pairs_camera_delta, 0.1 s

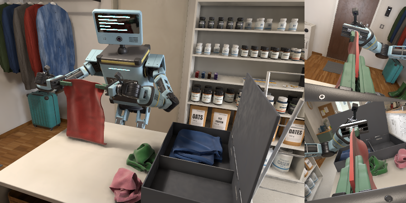R -464 -102 1133, 95 15 -29, -33 37 -87, 3. L -292 -85 1077, -95 -15 28, 32 -39 86, 3. Base. Camera 1467, 4 -94 -35

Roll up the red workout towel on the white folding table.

R: position x=-1 y=-8 z=-7 rotation rx=+7.7 ry=+1.3 rz=-2.7 grip=-2 | L: position x=-1 y=-8 z=-6 rotation rx=+8.3 ry=+1.0 rz=-1.9 grip=-2 | base forward=+0 left=+0 turn_left=+0.0
